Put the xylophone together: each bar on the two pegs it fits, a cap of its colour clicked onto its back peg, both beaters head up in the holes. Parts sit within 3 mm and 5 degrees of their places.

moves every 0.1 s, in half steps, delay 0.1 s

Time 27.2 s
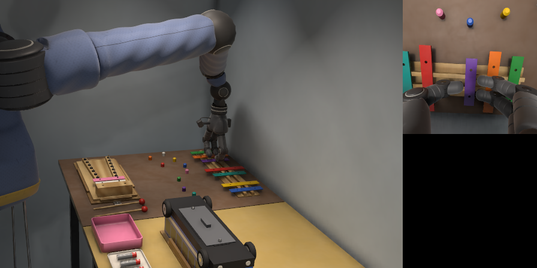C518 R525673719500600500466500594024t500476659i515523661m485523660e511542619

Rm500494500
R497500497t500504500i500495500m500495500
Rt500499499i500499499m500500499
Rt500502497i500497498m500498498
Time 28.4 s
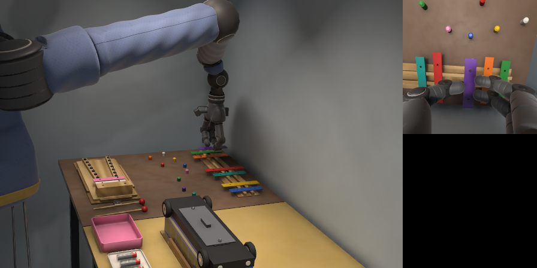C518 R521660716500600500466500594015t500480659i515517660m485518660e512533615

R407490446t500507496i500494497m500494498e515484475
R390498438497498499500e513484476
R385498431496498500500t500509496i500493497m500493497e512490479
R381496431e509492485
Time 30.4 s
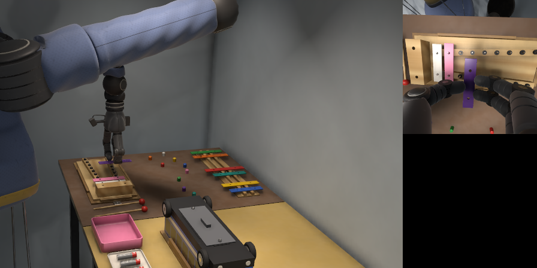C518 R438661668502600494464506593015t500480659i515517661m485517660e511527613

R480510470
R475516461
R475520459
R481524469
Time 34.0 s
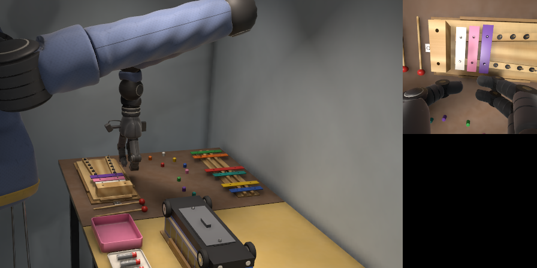C518 R456661658501600496464504593025t500475659i515522660m485522661e524526596

R624496498502500499500e543498415
R626496497502502499500e535502423
R628494497502502499500e530502427
R627496495e527506433
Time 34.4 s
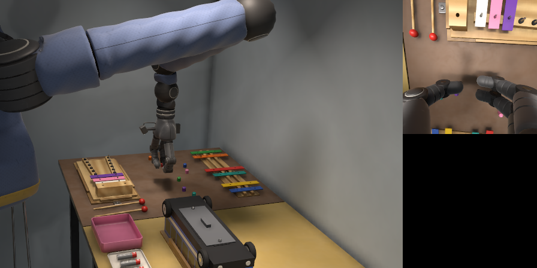C518 R483661657501600497464503593024t500476659i515522660m485522661e532526578

R627496495504500498500e522504437
R625496496e519506445
R625496496e516508453
R626496497502502499500e512508464
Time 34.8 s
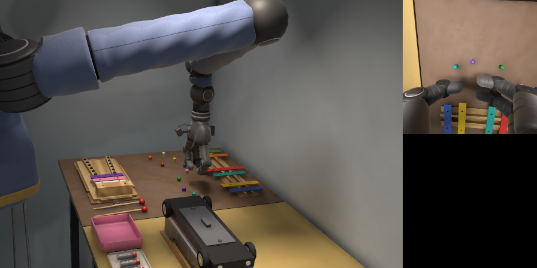C518 R511661656500600498464502593024t500476659i515522660m485522661e537527564

R626496497e510508469
R619496496504500498500e510514474
R598508497e514540478
R573518497e514550487
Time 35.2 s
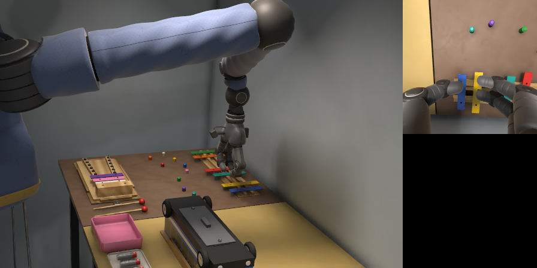C518 R538661655499600499465500594024t500476659i515522660m485522661e539528557

R539528500e507538501
R513526500501502497500
R498514501
hold
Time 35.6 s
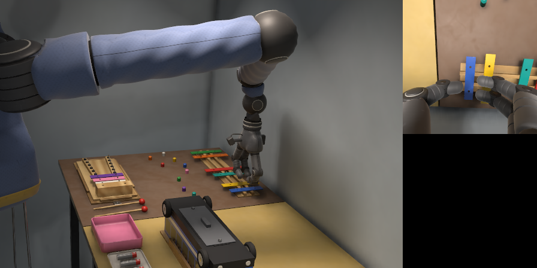C518 R549667654500600500465500594024t500476659i515522660m485522661e541535556

hold
hold
R499514498
R499530498
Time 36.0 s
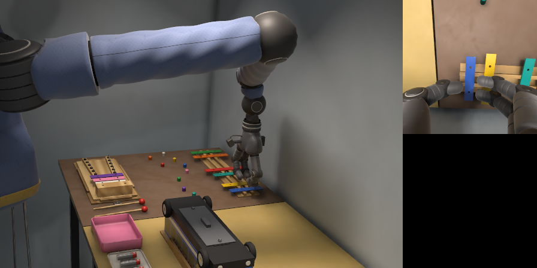C518 R549667654500600500466500594024t500476659i515522660m485522661e541536556

R499534498
R498528501t500504500i500496500m500495500
R496514502t500505500i500495500
Rm500494500
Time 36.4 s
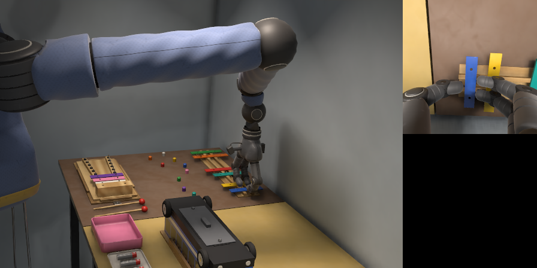C518 R550674654500600500466500594023t500477659i515522660m485522661e542540557

Rt500504500i500495500m500495500
Rt500498500i500495500m500499500
Rt500500499i500499500m500498499
Rt500504497i500497498m500496498
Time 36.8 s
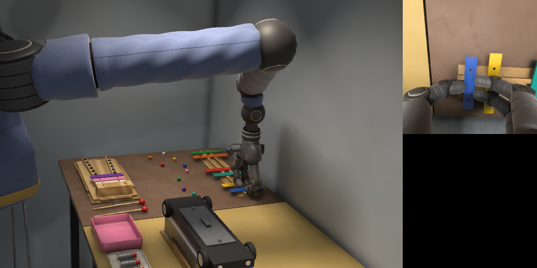C518 R549674654500600500466500594015t500479660i515517661m485517661e542540557

Rt500507496m500495497
R497496499i500497498
R497478499t500508496i500495498m500494498
R497456499e497480499
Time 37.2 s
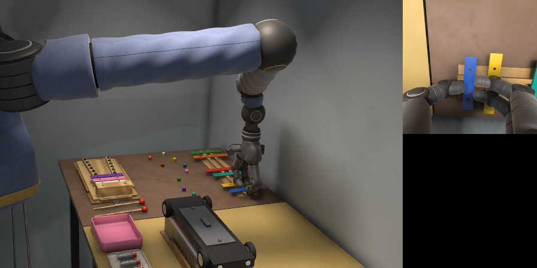C518 R549674654500600500466500594015t500479659i515517660m485517660e542540557

R492438501t500509496i500494497m500493497e496468495
R484432503i500493497m500492497
R465444505
R442456509498500501500
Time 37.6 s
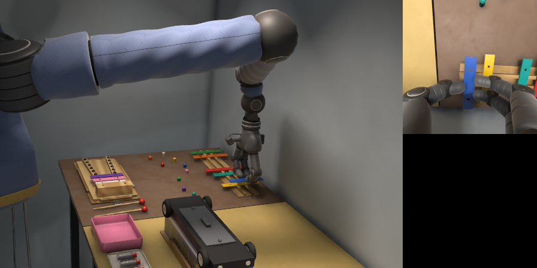C518 R548664654501600501466500594015t500479659i515517660m485517661e541534555

R414476515t500510494m500492496e492488526
R392490518497500499500e490494540
R374496522e487500550
R368498523497498499500e485502555
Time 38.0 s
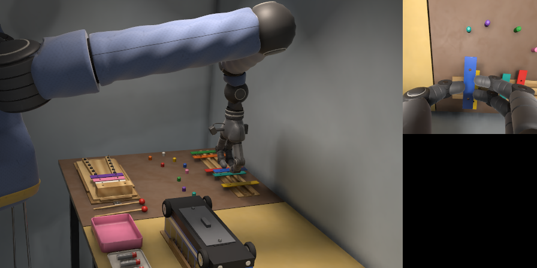C518 R532659657501600500466501594015t500479659i515517660m485517661e540530559

R366498524e481500564
R366498524496500502500
R366498524
R365498522498500501500e472506574
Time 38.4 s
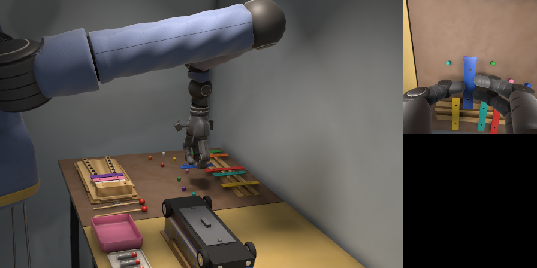C518 R504659663502600498465502594015t500479659i515517660m485517661e536529571

R365498522498498501500e465504582
R365498522498498501500e461504584
R365498522498498501500e455510589
R368498523498500501500e450506589
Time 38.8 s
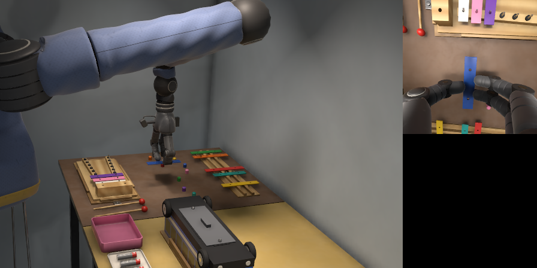C518 R476659667502600497465504593015t500479659i515517660m485517661e528530589

R370498524498500501500
R378498521e438492585
R395500515498498501500e434472576
R416500514e447478557
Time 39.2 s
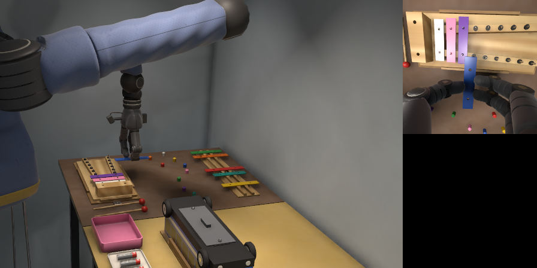C518 R449659672502600495464505593015t500479659i515517660m485517661e516529608

R447506509500500500500
R471510504
R487506501
hold
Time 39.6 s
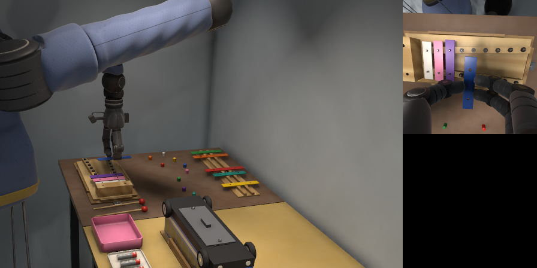C518 R436661674503600495464506593015t500479659i515517660m485517661e507527618

hold
hold
R489504485
R480510472
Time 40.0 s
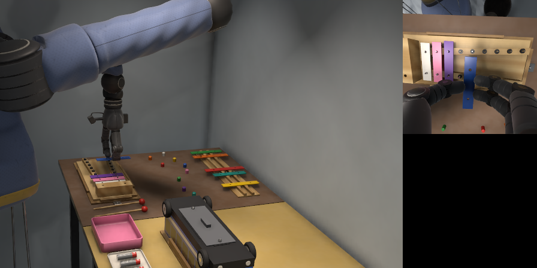C518 R436661675502600495464506593015t500479659i515517660m485517661e507527618

R475516459
R474520457
R480524470498498501500
R489524485e497520508
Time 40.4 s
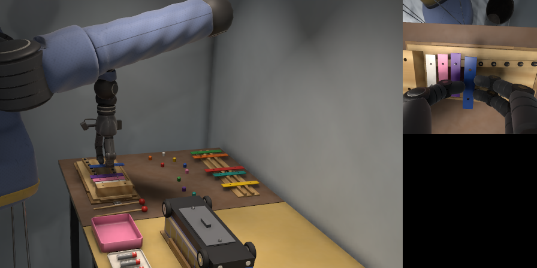C518 R431665666502600495464506593015t500479659i515517660m485517661e508530618

R494524496e497516508
R497520497
R497512499
hold
